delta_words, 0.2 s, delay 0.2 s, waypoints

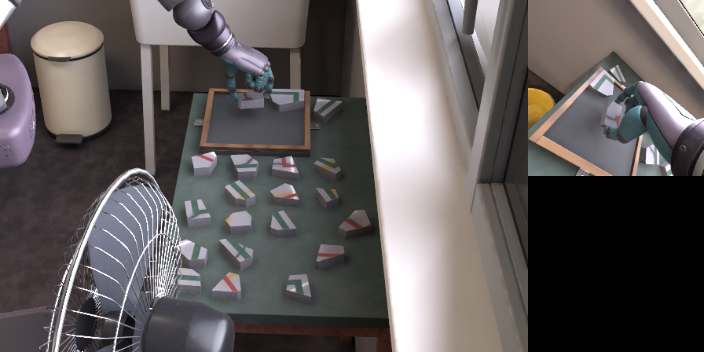R -19 988 1592, 1 100 -1, 100 -1 7, 33, tips 15 14 124, 15 79 125, 6 45 62, -10 43 56, -22 41 51. Base. Camera 1052, 1 60 80, 100 -1 0

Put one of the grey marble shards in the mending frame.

R left 2 down 4 away 34 tipaway 1 ccw 7 close 14t501518497i502482497m500500500r500499500l500500500 B500500500
